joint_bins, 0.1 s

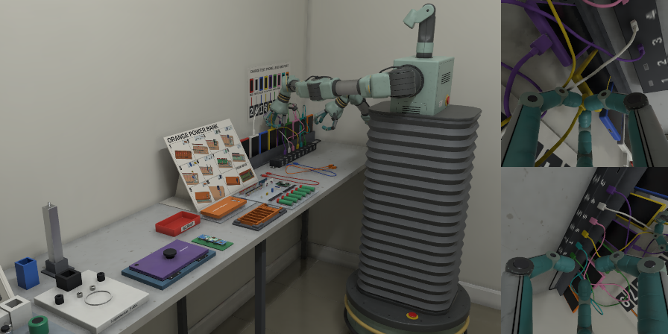R joints 34 18 -36 126 64 -139 95, 533 -133 175, 67 1 -75, 75 0 67, 30, tips 0 -23 132, 20 12 133, -20 12 133. L joints 81 -4 -79 37 84 -85 68, 730 0 167, 40 0 -92, -92 -1 -40, 7, tips 0 8 131, 12 -6 134, -11 -6 133. Torso joints 385. Base. Camera -487 2041 679, 53 -80 -29, -84 -55 0

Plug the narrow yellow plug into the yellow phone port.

128 128 128 128 128 128 128 55 128 128 128 128 128 128 128 128 128 128 128 128 128 128 128 128 11 128 134 130 135 123 132 120 124 133 128 128 128 128
